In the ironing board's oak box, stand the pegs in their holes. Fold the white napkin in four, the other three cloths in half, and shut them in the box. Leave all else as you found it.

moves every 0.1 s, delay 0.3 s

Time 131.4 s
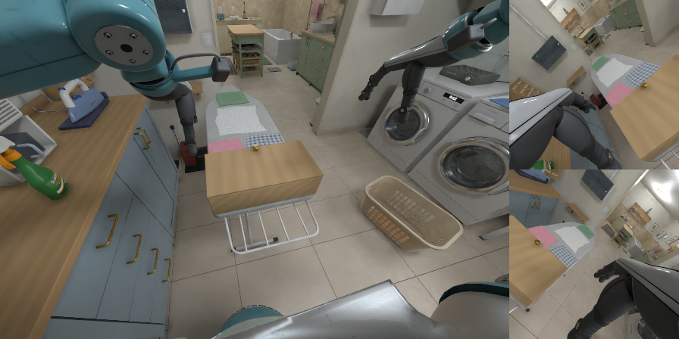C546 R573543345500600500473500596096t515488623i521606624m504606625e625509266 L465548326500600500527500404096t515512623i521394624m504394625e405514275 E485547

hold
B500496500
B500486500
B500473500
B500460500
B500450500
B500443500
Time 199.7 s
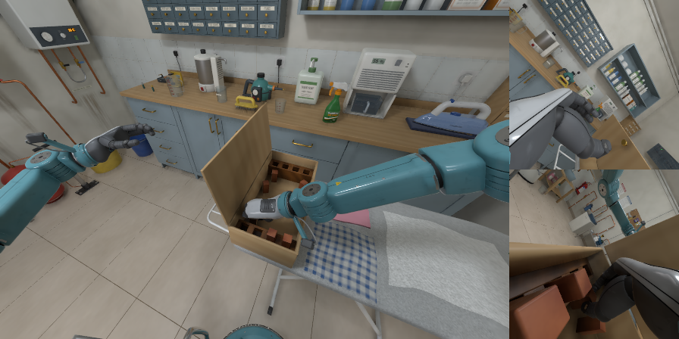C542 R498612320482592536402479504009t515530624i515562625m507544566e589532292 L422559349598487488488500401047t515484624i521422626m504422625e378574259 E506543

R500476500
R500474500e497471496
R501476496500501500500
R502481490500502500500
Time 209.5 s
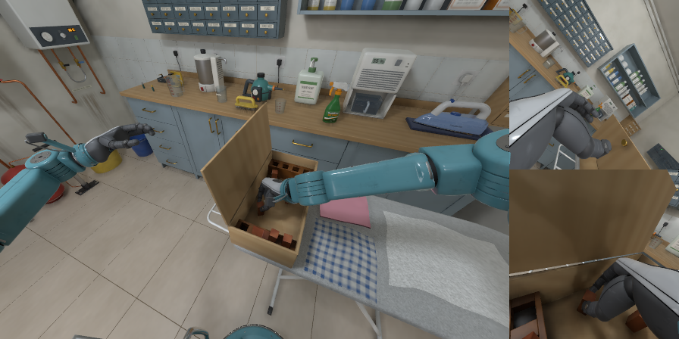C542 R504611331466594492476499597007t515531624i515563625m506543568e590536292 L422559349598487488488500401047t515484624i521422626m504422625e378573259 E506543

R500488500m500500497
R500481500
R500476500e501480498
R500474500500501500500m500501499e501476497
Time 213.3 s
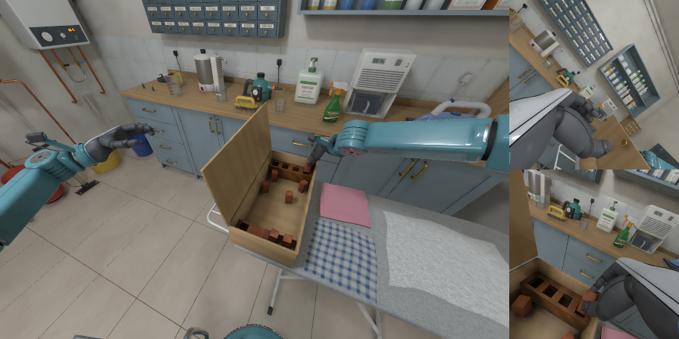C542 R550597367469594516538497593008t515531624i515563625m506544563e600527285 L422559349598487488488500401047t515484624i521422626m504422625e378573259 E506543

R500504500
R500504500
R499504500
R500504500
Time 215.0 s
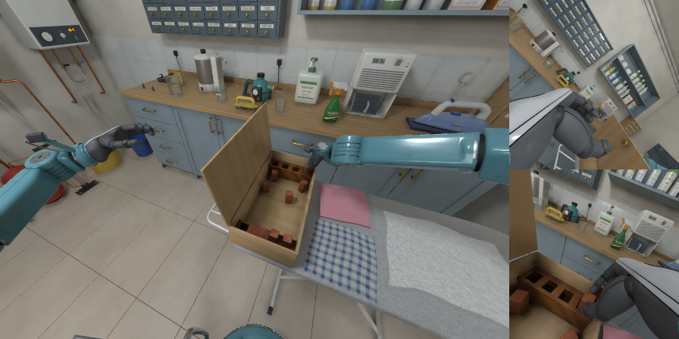C542 R550601367472594521539491592012t515528624i515566625m506544563e600530286 L422559349598487488488500401047t515484624i521422626m504422625e378573259 E506543

Rt500499500m500499507
Rm500500504
R500498500
R500494500501499500500m500500502
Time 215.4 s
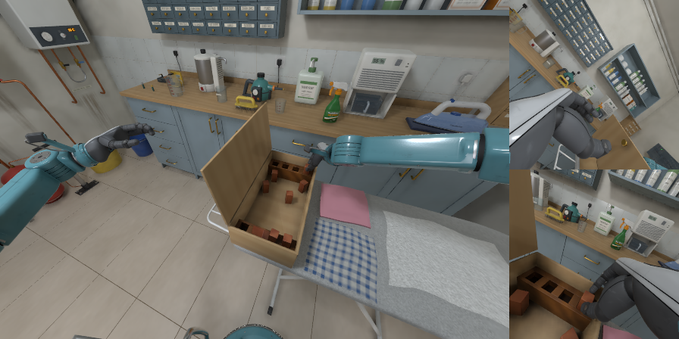C542 R550601367472594521539491592011t515528624i515566625m506542568e600530286 L422559349598487488488500401047t515484624i521422626m504422625e378573259 E506543

R499488499501498500500m500500502e502490497
R498483497501496500500m500500502
R495484493502493500500m500500502
R493490489503489500500m500501502
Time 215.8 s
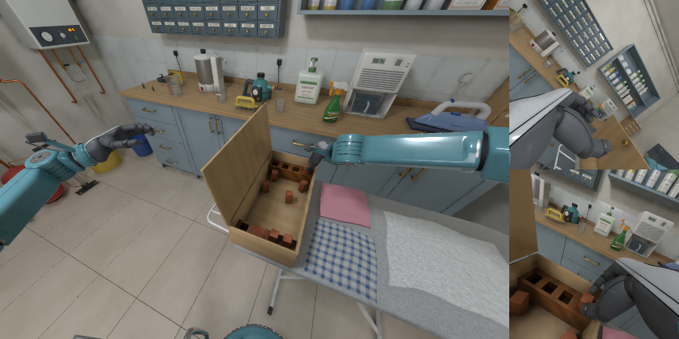C542 R549598367472594521537490592012t515528624i515566625m506543571e601528285 L422559349598487488488500401047t515484624i521422626m504422625e378573259 E506543

R491495486504485501500
R491497485504483501500
R490498484504483500500
R489498484505483500500
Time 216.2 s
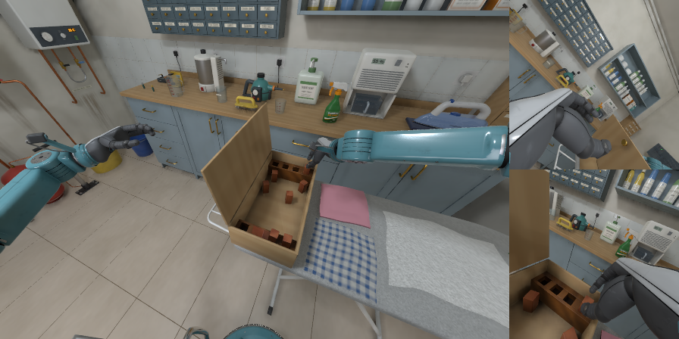C542 R546593363469593521523486596012t515528624i515566625m507543574e605526282 L422559349598487488488500401047t515484624i521422626m504422625e378574259 E506543

R489498484505483501500e509500492
R490499484504483501500
R490498485504483500500
R490498485504483500500
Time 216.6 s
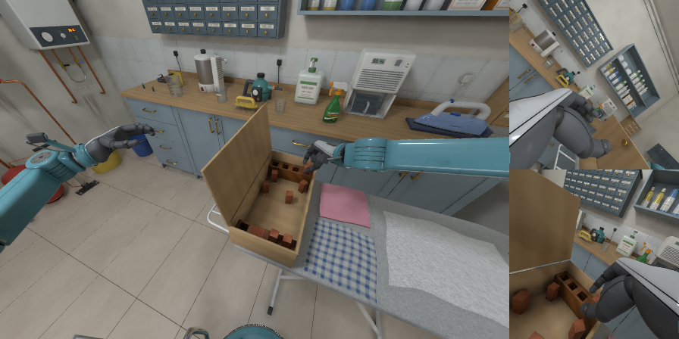C542 R542592357464591519501480598012t515528624i515566625m507543574e609527278 L422559349598487488488500401047t515484624i521422626m504422625e378574259 E506543

R489498485504483501500
R489498485504483501500
R489499484505483501500i500501500
R490499484505483500500
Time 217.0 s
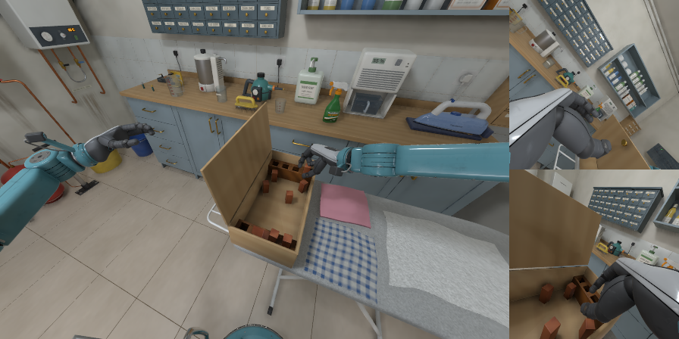C542 R537591349459590514474473593012t515528624i515566625m507543574e613525275 L422558349598487488488500401047t515484624i521422626m504422625e378573259 E506543

R490498485504483500500
R489497485504483501500
R489498485504483501500
R489499485504483500500
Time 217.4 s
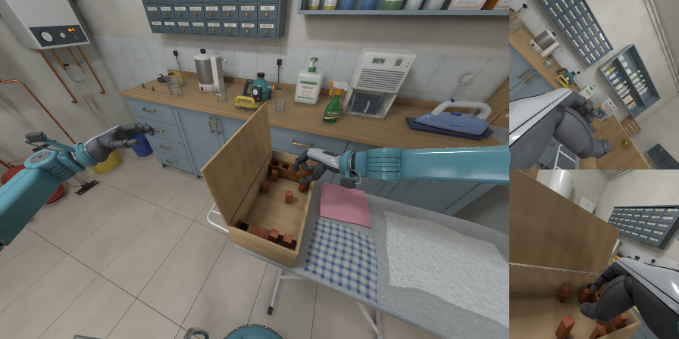C542 R533590342455589510452467581012t515528624i515567625m506543574e612523274 L422558349598487488488500401047t515484624i521422626m504422625e378573259 E506543

R489499485505483500500t500499500
R489498485505483500500
R489498485504483500500
R489498485504483501500
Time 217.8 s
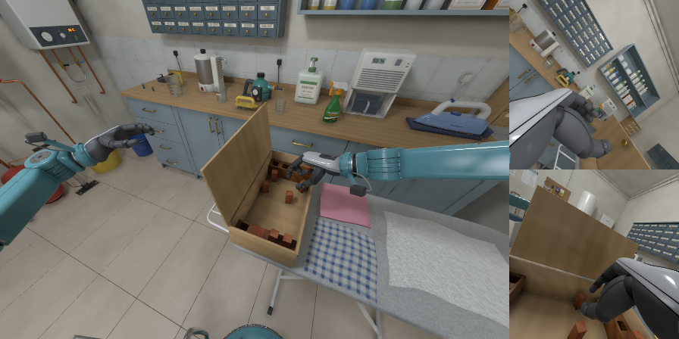C542 R528590336453588505436463567012t515528624i515567625m506544574e611521275 L422558349598487488488500401047t515484624i521422626m504422625e378573259 E506543

R489498485504483501500
R489498485504483500500e495501505
R489498485504483500500e496504505
R488498484505483501500e494506507
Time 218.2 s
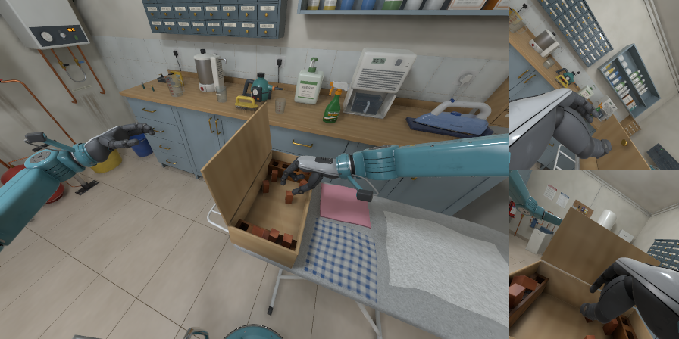C542 R523589329452588498421458544013t515527624i515567625m506544574e608519278 L422558349598487488488500401047t515484624i521422626m504422625e378573259 E506543

R488498485505483501500e494504507
R489498485504483500500e492501508
R489498485504483500500
R489498485505483500500
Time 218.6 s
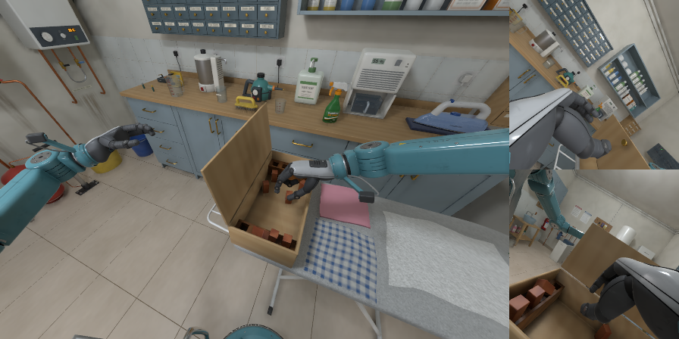C542 R519588323453588493414455522013t515527624i515567625m506544574e606521280 L422559349598487488488500401047t515484624i521422626m504422625e378573259 E506543

R489498485505483500500i500501500
R488497485504483501500
R488498485504483501500
R489500485504484500500
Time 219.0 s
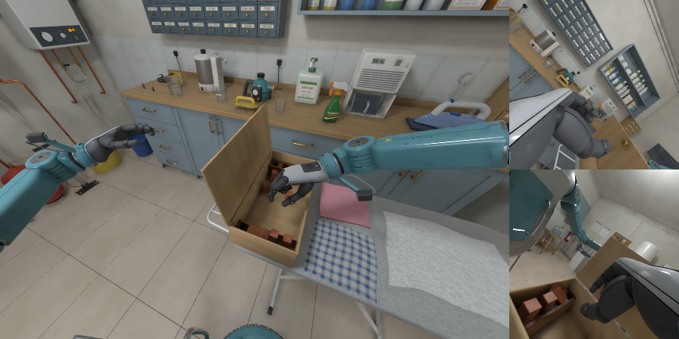C542 R515587316455588487411454497013t515527624i515567625m506544574e602521283 L422559349598487488488500401047t515484624i521422626m504422625e378573259 E506543

R489504487504486500500
R490511489503489500500
R491518492502493500500
R493524495
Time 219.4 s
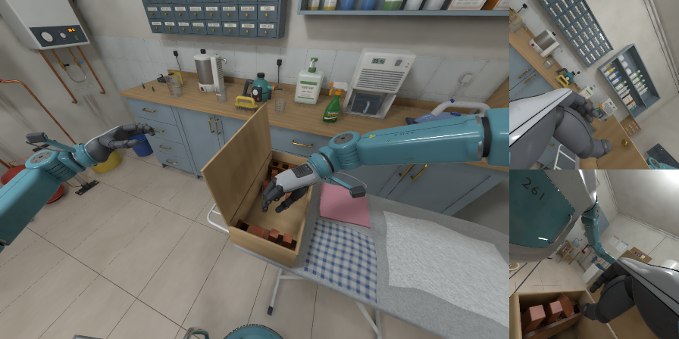C542 R509587309459589482416455471014t515527624i515568625m506544574e595521287 L422559349598487488488500401047t515484624i521422626m504422625e378573259 E506543

R494524497
R496518498
R498510499
R499504499
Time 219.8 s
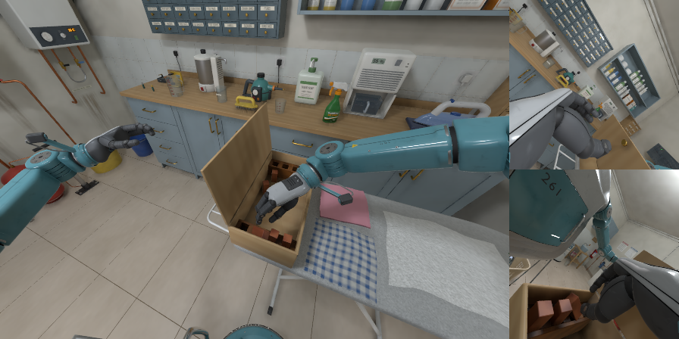C542 R506596306460590481418455465014t515527624i515568625m506544574e591527290 L422559349598487488488500401047t515484624i521422626m504422625e378573259 E506543

hold
hold
hold
R500501500
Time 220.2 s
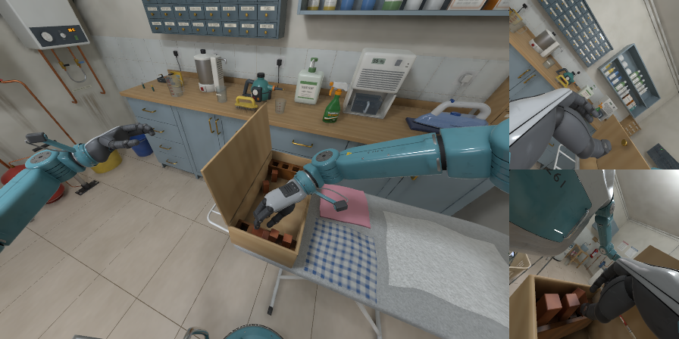C542 R505599306460590481418456465014t515527624i515568625m506544574e591529291 L422559349598487488488500401047t515484624i521422626m504422625e378573259 E506543

R500502500
R499504500
R499506500
R499507500
R499507499
R498507499
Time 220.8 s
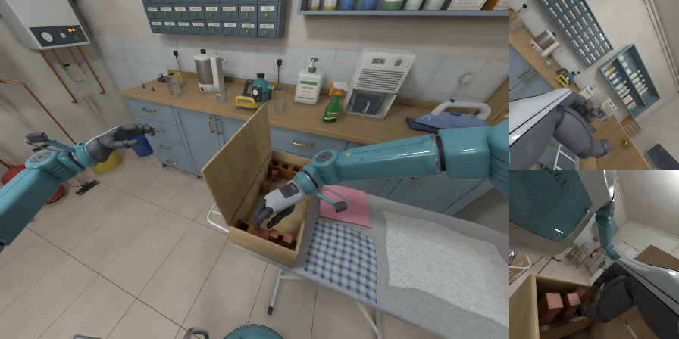C542 R505600306460590481418456465014t515527624i515568625m506544574e590529291 L422559349598487488488500401047t515484624i521422626m504422625e378573259 E506543

R498507499
R499505500
R500503500
hold
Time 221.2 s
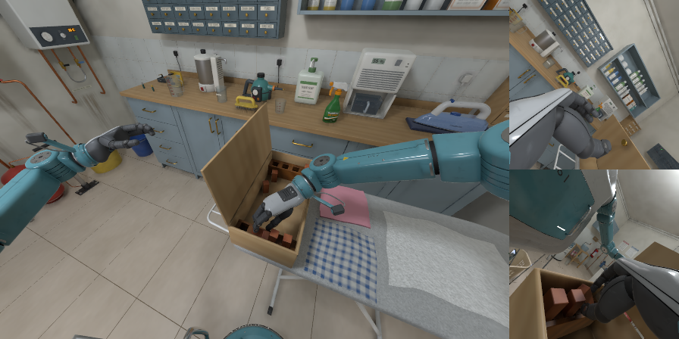C542 R505603305460590481418456465014t515527624i515568625m506544574e590532292 L422559349598487488488500401047t515484624i521422626m504422625e378573259 E506543

hold
hold
Rt500505500i500495500
hold
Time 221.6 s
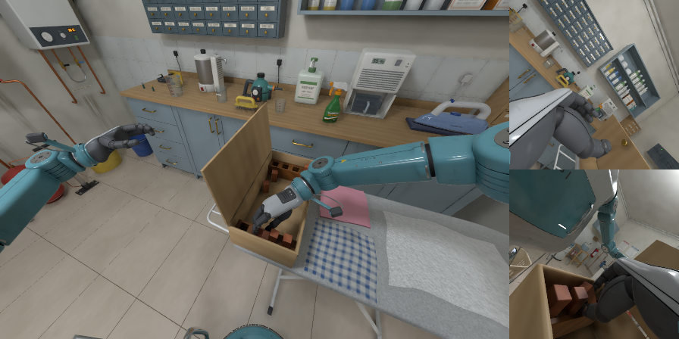C542 R504604305460590481418456465014t515527624i515568625m506544574e589533292 L422559349598487488488500401047t515484624i521422626m504422625e378573259 E506543

Ri500495500
Rt500501500i500497499
R500500500t501505499i501493498m500500499
Rt501509497i501489497m500500497
Rt501510497
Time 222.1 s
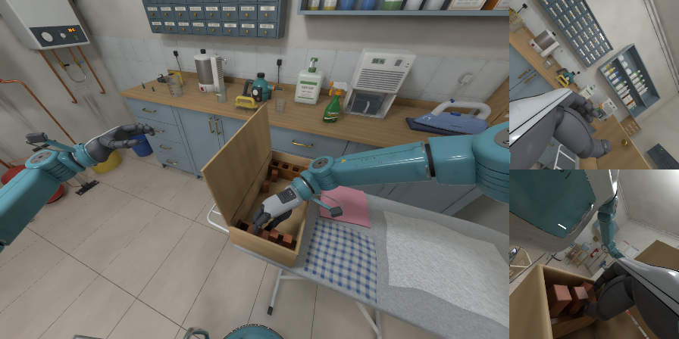C542 R504604305460590481418456465010t515529625i515565626m506544574e589533292 L422559349598487488488500401047t515484624i521422626m504422625e378573259 E506543

Rt501511497i502489497m500500497
Ri502489497m500500497
Rm500500497
Rm500500497
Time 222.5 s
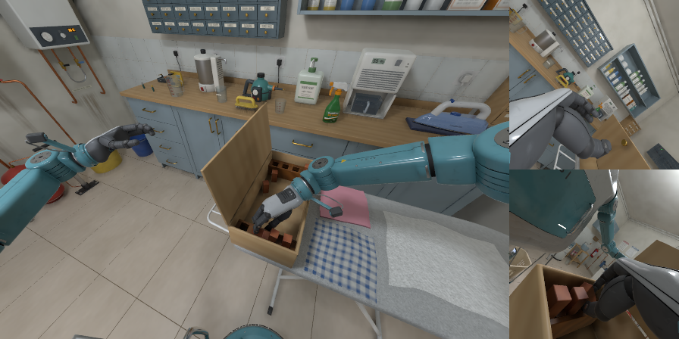C542 R504604305460590481418456465008t515530624i515564626m507544571e589533292 L422559349598487488488500401047t515484624i521422626m504422625e378573259 E506543

R500500500
R500499500m500500497
R500497501
R499494502m500500497
R499493503
